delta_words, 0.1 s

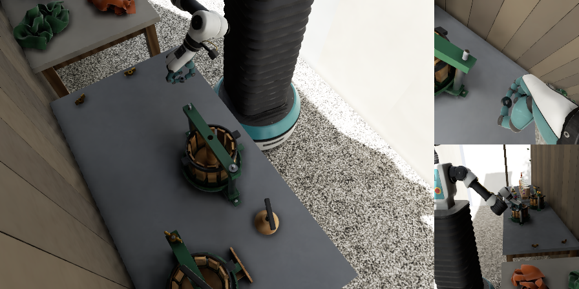R -133 911 761, -1 100 0, -90 -1 -44, 12, tips 17 26 106, 18 62 108, 6 44 65, -10 42 57, -22 42 52. Base. Camera 1104, -1 87 48, 100 1 0

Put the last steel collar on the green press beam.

R right 10 up 27 near 52 ccw 7 close 4t500502499i501495498m500500500r500500500l500500500 B500500500
